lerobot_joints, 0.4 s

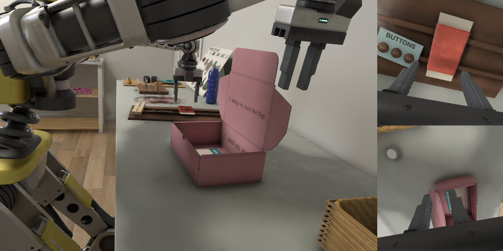R joints 109 45 -85 75 -74 107 -63, 496 -266 1036, -2 14 -99, -99 -13 1, 30. L joints 101 71 -104 98 -86 86 -66, 430 384 857, 0 -1 -100, 100 -5 0, 71. Torso joints 312. Base. Camera 215 -724 1098, 20 93 -30, 98 -18 8
{"right_j1.pos": 108.6, "right_j2.pos": 45.1, "right_j3.pos": -85.2, "right_j4.pos": 74.5, "right_j5.pos": -73.6, "right_j6.pos": 107.5, "right_j7.pos": -63.4, "right_grip.pos": 27, "left_j1.pos": 101.5, "left_j2.pos": 70.8, "left_j3.pos": -104.1, "left_j4.pos": 98.1, "left_j5.pos": -86.4, "left_j6.pos": 86.3, "left_j7.pos": -66.1, "left_grip.pos": 65, "t1.pos": 311.6, "forward.pos": 0.0, "left.pos": 0.0, "turn_left.pos": 0.0}

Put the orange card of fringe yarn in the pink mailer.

{"right_j1.pos": 108.7, "right_j2.pos": 45.0, "right_j3.pos": -85.2, "right_j4.pos": 74.3, "right_j5.pos": -73.6, "right_j6.pos": 107.6, "right_j7.pos": -63.4, "right_grip.pos": 27, "left_j1.pos": 103.3, "left_j2.pos": 70.5, "left_j3.pos": -107.4, "left_j4.pos": 94.1, "left_j5.pos": -86.2, "left_j6.pos": 85.1, "left_j7.pos": -71.5, "left_grip.pos": 65, "t1.pos": 309.9, "forward.pos": -0.1, "left.pos": 0.0, "turn_left.pos": 0.0}
